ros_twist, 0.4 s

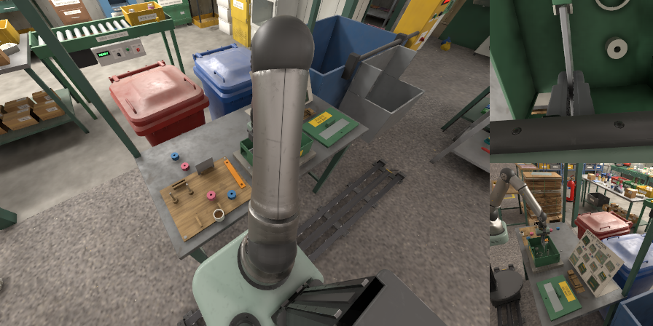R 406 -260 93, 0 -1 -100, -100 0 0, 4. Base. Camera -7 107 722, 48 -34 -80, -58 -82 0

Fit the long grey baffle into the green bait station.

twist: {linear: {x: 0.000, y: -0.001, z: -0.016}, angular: {x: 0.00, y: 0.00, z: 0.00}}
gripper: {position: 0.000}
cmd_vel: {linear: {x: 0.000, y: 0.000}, angular: {z: 0.000}}
